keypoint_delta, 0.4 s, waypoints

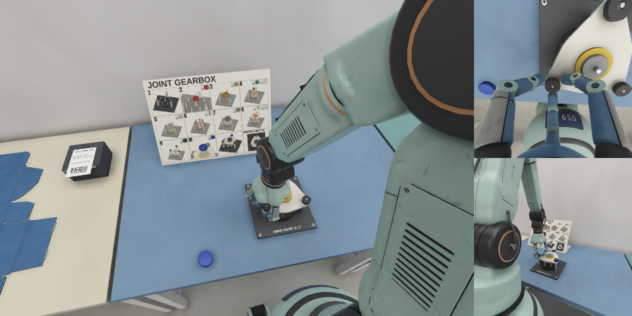R 85 603 281, 0 100 0, 97 0 -26, 31, tips 0 -24 147, 20 12 146, -21 11 147. Base. Camera 700, 0 80 60, 100 0 0

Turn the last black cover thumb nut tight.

R501500501503500452494501543t500500500i501500500m500500500 B500500500
